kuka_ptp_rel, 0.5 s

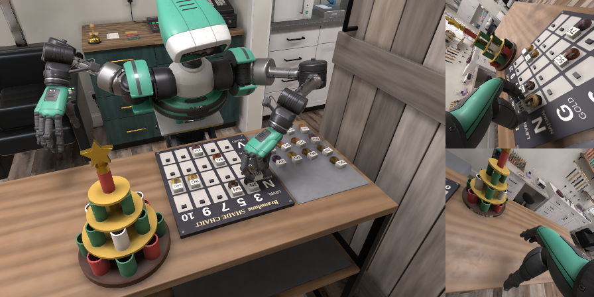R joints 79 131 -32 129 106 -73 35, 367 -436 1024, 1 -1 -100, 92 -38 1, 96, tips 15 -12 123, 21 106 124, 4 106 125, -13 107 122, -28 104 102. L joints 122 38 -91 87 117 -63 -42, 596 48 929, 17 1 -99, -8 100 0, 24, tips 15 -28 124, 24 -67 125, 6 -67 125, -10 -42 56, -22 -42 51. Torso joints 116. Base. Camera 1183 -271 1503, -75 28 -60, 35 94 0

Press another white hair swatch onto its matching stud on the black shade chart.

R: PTP_REL {A1 -0.10, A2 -0.05, A3 -0.12, A4 0.07, A5 -0.14, A6 0.12, A7 0.08}
L: PTP_REL {A1 -0.67, A2 -18.27, A3 -0.69, A4 -11.03, A5 -1.22, A6 3.07, A7 3.48}
L: GRIP(9.2)
